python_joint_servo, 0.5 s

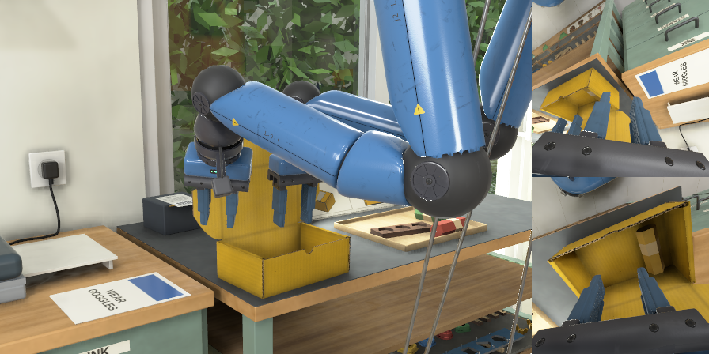R joints -32 9 95 -5 -99 43, 458 -4 979, 12 -2 -99, 22 98 0, 49. L joints 16 -20 131 21 -91 -56, 384 222 1037, 40 -25 -88, 67 74 9, 30. Torso joints 845. Base. Camera -390 766 1283, 76 -63 -19, -64 -77 -1
right.servo_j([-0.552, 0.164, 1.660, -0.084, -1.731, 0.753])
right.gripper.move(0.049)
left.servo_j([0.282, -0.342, 2.278, 0.360, -1.592, -0.973])
left.gripper.move(0.030)
torso.move(0.845)
base.move(0.000, 0.000, 0.000)

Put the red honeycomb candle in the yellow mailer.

right.servo_j([-0.227, 0.007, 1.855, -0.092, -1.783, 0.860])
left.servo_j([0.281, -0.342, 2.278, 0.359, -1.592, -0.973])
